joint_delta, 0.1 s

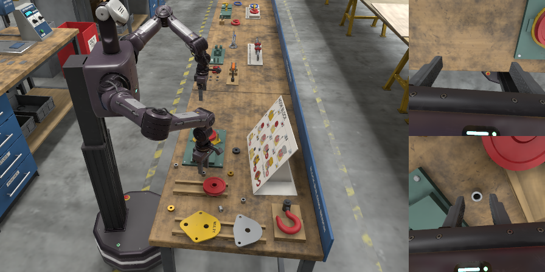R joints 96 55 -118 108 -67 -4 -3, 431 -257 904, 0 0 -100, -57 -82 0, 40. L joints 123 45 -128 110 -70 17 137, 459 230 1028, -1 0 -100, -23 -97 0, 110. Torso joints 790. Base. Camera 371 -1364 1920, 5 80 -60, 100 -7 -1

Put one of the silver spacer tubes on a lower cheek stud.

R497499499498503499496500 B500500500
